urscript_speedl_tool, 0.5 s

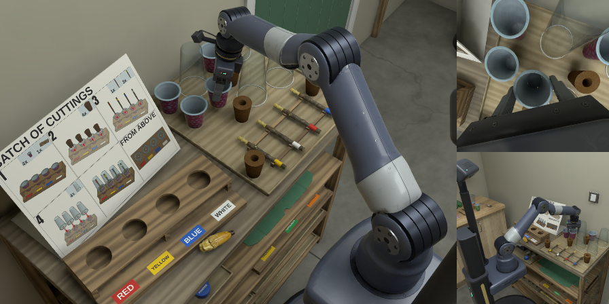R -22 1037 1027, -20 98 1, 7 1 100, 70. Base. Camera 1139, 1 79 61, 100 -1 0

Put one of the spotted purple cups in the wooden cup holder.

speedl(in_tool([0.016, -0.231, -0.112, 0.08, 0.00, -0.38]), a=5)
rq_move(98)
set_base([0.000, 0.000, 0.000])
